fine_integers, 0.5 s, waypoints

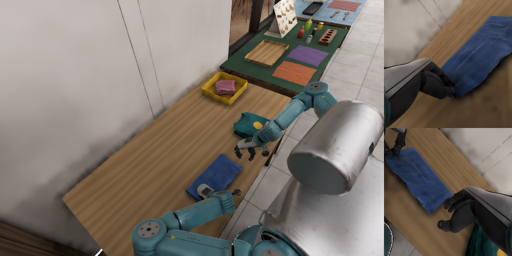R 380 -139 876, -16 3 -99, 94 30 -14, 35, tips 15 22 124, 21 72 125, 4 72 125. L 386 137 830, 2 1 -100, -100 2 -2, 0, tips 16 -36 125, 21 -50 126, 5 -49 124. Base. Camera 134 378 1719, 52 -42 -75, -69 -72 -7
38039,-13888,87552,-17757,-24124,1075,3486,1497,2179,12423,2081,7155,12541,384,7174,12498,38565,13714,82997,-21829,22343,-157,0,1612,-3592,12472,2081,-5008,12556,453,-4927,12428,0,0,0

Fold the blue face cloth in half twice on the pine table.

38039,-13892,87541,-17756,-24122,1075,3492,1487,2193,12423,2084,7148,12543,382,7199,12489,38570,13696,81992,-21745,22260,-343,0,1643,-4911,12056,1984,-3980,12146,466,-4682,12311,-1,-20,4
